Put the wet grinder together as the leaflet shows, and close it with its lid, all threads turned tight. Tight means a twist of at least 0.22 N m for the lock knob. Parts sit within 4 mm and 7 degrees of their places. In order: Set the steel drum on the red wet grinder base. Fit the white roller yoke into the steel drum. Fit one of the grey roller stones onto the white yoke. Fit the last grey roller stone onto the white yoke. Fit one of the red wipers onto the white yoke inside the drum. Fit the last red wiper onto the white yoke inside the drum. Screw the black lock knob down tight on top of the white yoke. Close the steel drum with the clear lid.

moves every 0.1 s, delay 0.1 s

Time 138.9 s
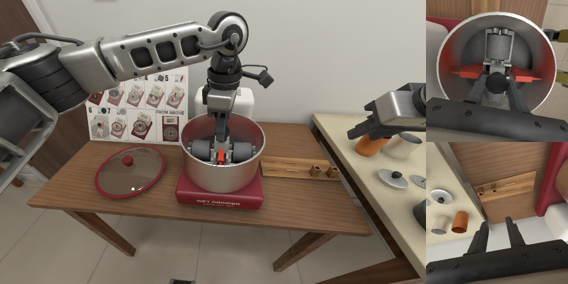C542 R583560319506587550400502510034e629529243 L506569333500600500467500406041e438526311 E504542

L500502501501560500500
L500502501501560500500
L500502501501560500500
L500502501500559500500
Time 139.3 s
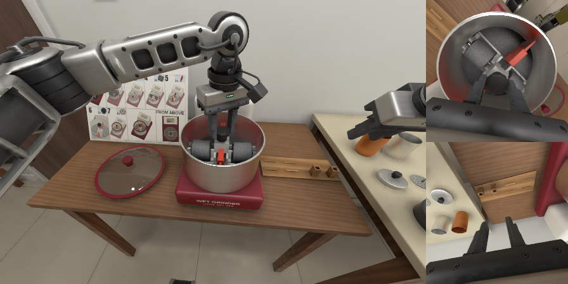C542 R583560319506587550400502510034e629529243 L506569333500600500407500464041e439527311 E504542

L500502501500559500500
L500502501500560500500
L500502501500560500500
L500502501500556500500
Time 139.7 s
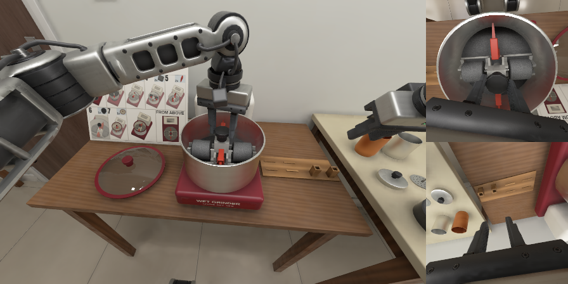C542 R583560319506587550400502510034e629529243 L506569333500600500412500547041e439528311 E504542

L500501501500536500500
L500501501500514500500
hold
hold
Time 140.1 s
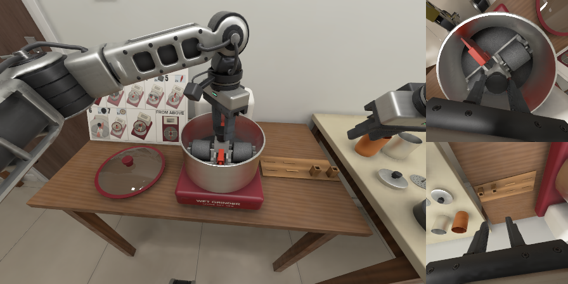C542 R583560319506587550400502510034e629529243 L506569333500600500448500585041e439528311 E504542

L500501501500500500517
hold
L500501500
hold
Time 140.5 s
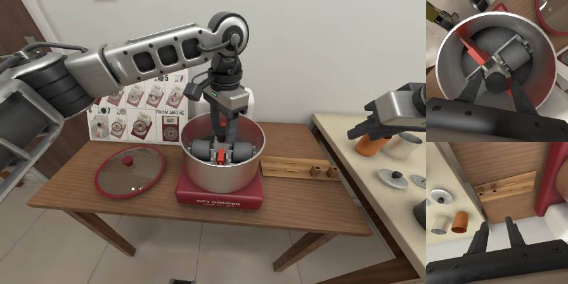C542 R583560319506587550400502510034e629529243 L506569333500600500448500585058e439528311 E504542

L500500500500497500500
L500500500500477500500
L500500500500456500500
L500500500500445500500
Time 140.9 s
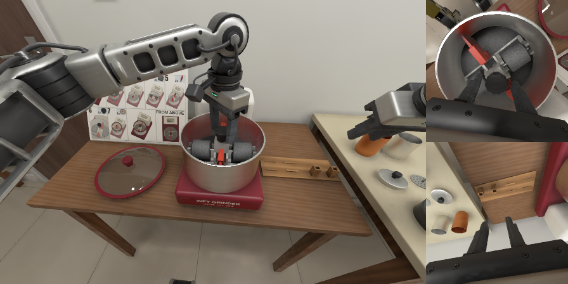C542 R583560319506587550400502510034e629529243 L506569333500600500437500578058e439528311 E504542

L500500500500443500500
L500500500500442499500
L500500500500442499500
L500500500500443500500e498494499
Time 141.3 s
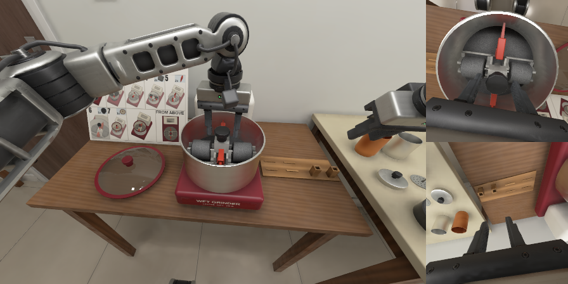C542 R583560319506587550400502510034e629529243 L506569333500600500400500507058e439528311 E504542

L500500500500443500500
L500500500500443500500
R500500500 L500500500499443500500
L500500500499443500500
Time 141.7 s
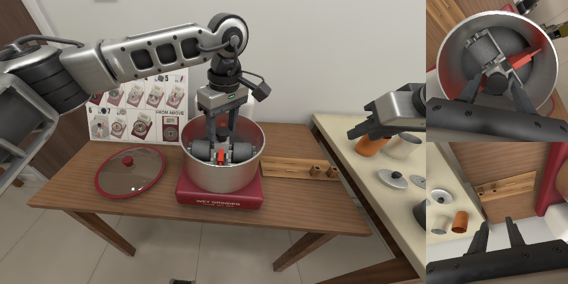C542 R583560319506587550400502510034e629529243 L506570333500600501421501439058e438526311 E504542

L500500500500442500500
L500500500500442500500
L500500500500443499500
L500500500500443500500
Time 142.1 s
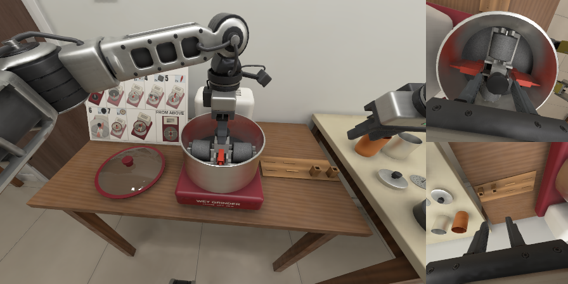C542 R583560319506587550400502510034e629529243 L506570333500600500503500400058e438525311 E504542

L500500500500443500500
L500500500500442500500
L500500500500442500500
L500500500500443500500
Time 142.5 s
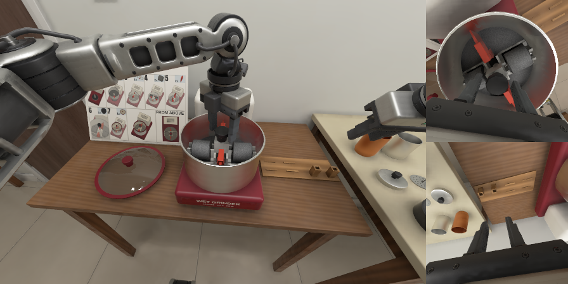C542 R583560319506587550400502510034e629529243 L506570333500600500576500436058e438524310 E504542

L500500500500443500500
L500500500500443500500
L500500500500443500500
L500500500499443499500
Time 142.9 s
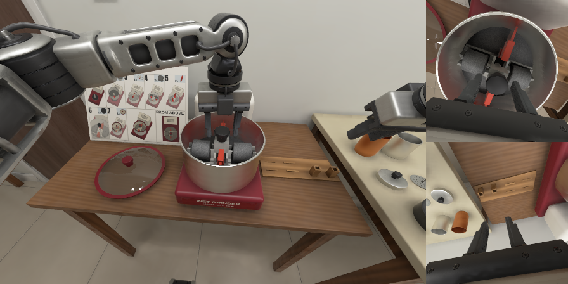C542 R583560319506587550400502510034e629529243 L506570333500600500600500503058e438522310 E504542

L500500500499446499500
L500500500500465500500
L500500500500487501478
hold
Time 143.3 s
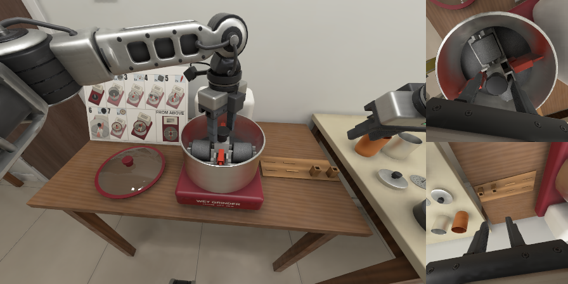C542 R583560319506587550400502510034e629529243 L506570333501600500566499575058e438521310 E504542

hold
hold
L500500500500504500500
L500500500500525500500
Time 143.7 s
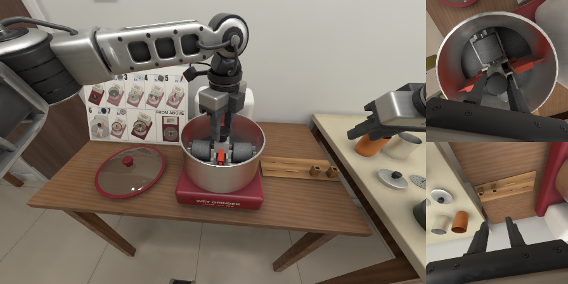C542 R583560319506587550400502510034e629529243 L506570333500600500566500575041e438521310 E504542

L500500500500548500500
L500500500500559500500
L500500500500561500500
L500500500500561500500
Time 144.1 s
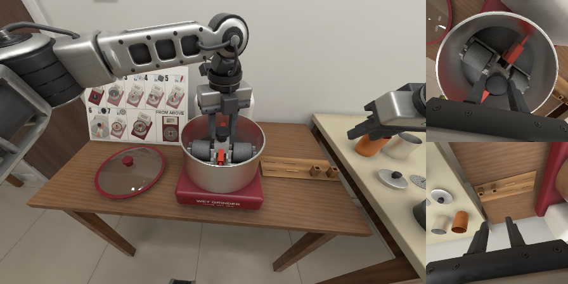C542 R583560319506587550400502510034e629529243 L506570333500600500598500518041e438522310 E504542

L500500500501562500500
L500500500501562500500
L500500500500561500500
L500499500500561500500
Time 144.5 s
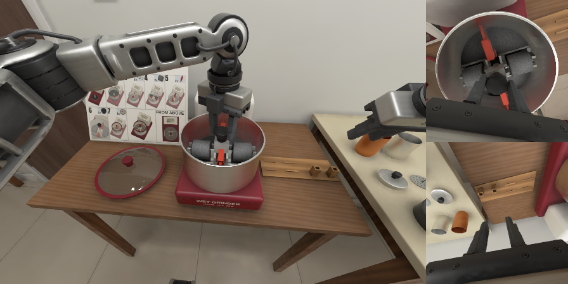C542 R583560319506587550400502510034e629529243 L506570333500600500575500434041e438524310 E504542

L500499500500562500500
L500499500500562500500
L500499501501562500500
L500499501501561500500
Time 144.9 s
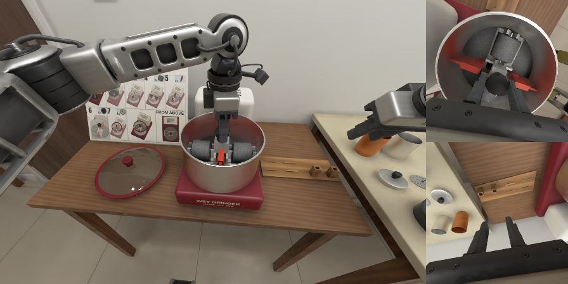C542 R583560319506587550400502510034e629529243 L506570332500600500495500400041e438526311 E504542

L500499501501561500500
L500499501501562500500
L500499501501562500500
L500499501501561500500
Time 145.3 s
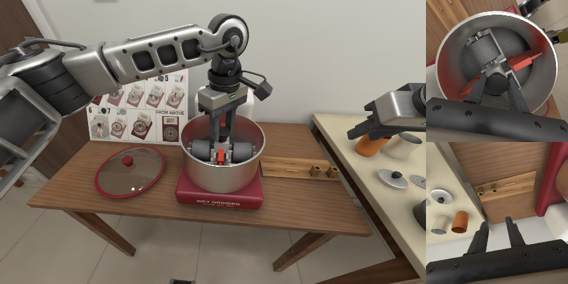C542 R583560319506587550400502510034e629529243 L506570332500600500419500441041e439527311 E504542

L500499501501557499500
L500499501501537499500
hold
L500499501500502499500
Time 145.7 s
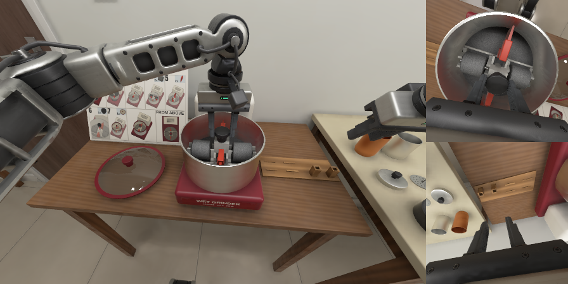C542 R583560319506587550400502510034e629529243 L506570332500600500400500503041e439528311 E504542

hold
hold
L500499501500500499518
hold
hold
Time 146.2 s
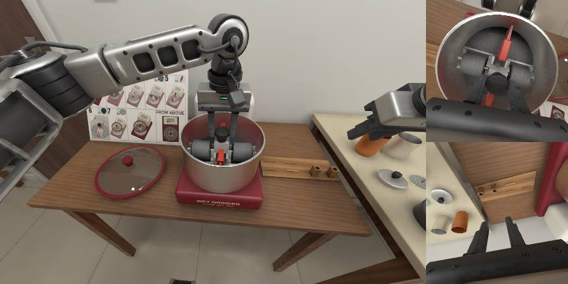C542 R583560319506587550400502510034e629529243 L506570332500600500400500504045e439528311 E504542

hold
L500500499500496500500
L500500500500475500500
L500500500500453500500
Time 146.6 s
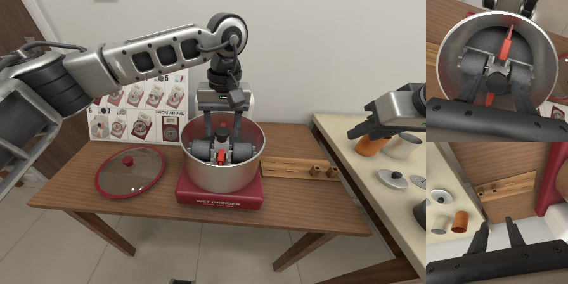C542 R583560319506587550400502510034e629529243 L506570333501600500400501502059e439528311 E504542

L500500500500442500500e498494499
L500500500500440500500
L500500500500440500500
L500501500499440500500
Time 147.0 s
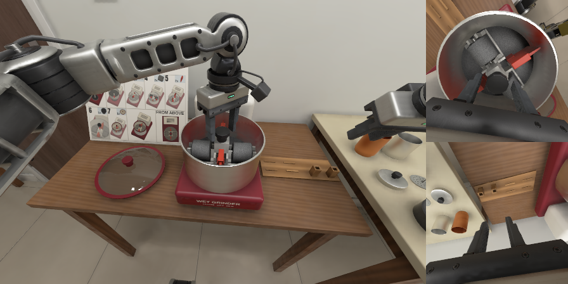C542 R583560319506587550400502510034e629529243 L506569333501600500426501432059e438526311 E504542

L500500500499440500500
L500500500500440500500
L500500500500440500500
L500500500500440500500
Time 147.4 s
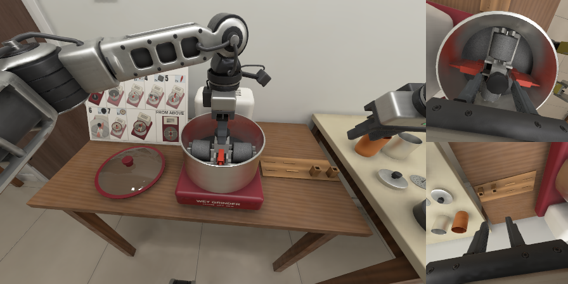C542 R583560319506587550400502510034e629529243 L506570333500600500505500400059e438525311 E504542

L500500500500439500500
L500500500500439500500
L500500500500440500500
L500500500500440500500
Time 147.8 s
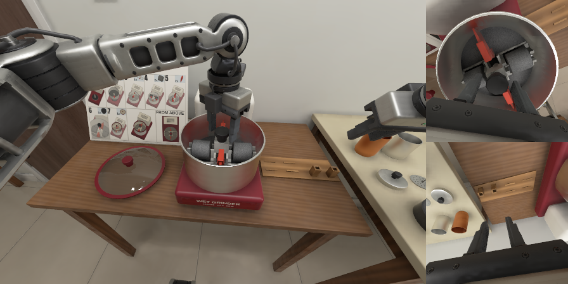C542 R583560319506587550400502510034e629529243 L506570333500600500580500441059e438524310 E504542

L500500500500440500500
L500500500500440500500
L500500500500440500500
L500500500500440499500
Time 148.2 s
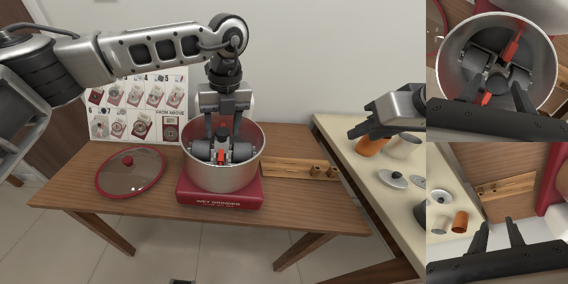C542 R583560319506587550400502510034e629529243 L506570333500600500597500524059e438522310 E504542

L500500500500439499500e498491498
L500499500499443500500
L500499500499464500500
L500500500500487500477
